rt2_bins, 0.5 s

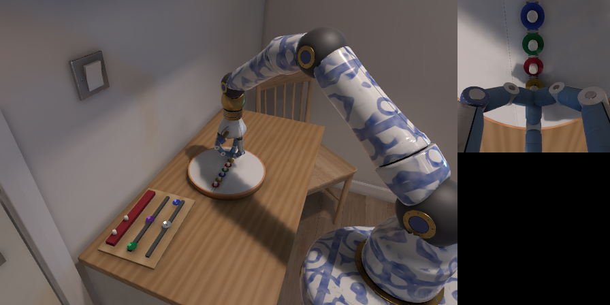R 568 -246 50, 0 0 -100, 92 -39 0, 0, tips 0 -7 134, 7 4 134, -7 4 134. Base. Camera 204 462 626, 38 -72 -58, -88 -48 3

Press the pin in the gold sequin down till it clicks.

0 128 128 115 128 128 128 255 128 134 123 120 123 120 136 124 120 128 128 128
